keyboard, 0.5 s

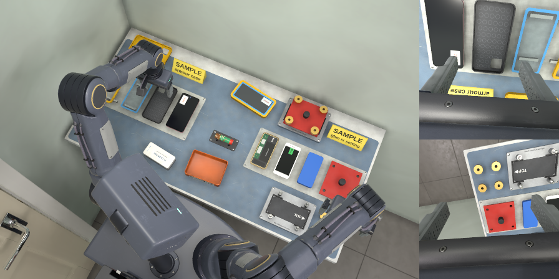R 337 1345 254, 0 100 0, -87 0 50, 110. L -199 1475 723, 0 100 0, -91 0 41, 82. Base. Camera 1603, -2 94 34, 100 2 0

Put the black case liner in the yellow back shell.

L> a7 f3 w4
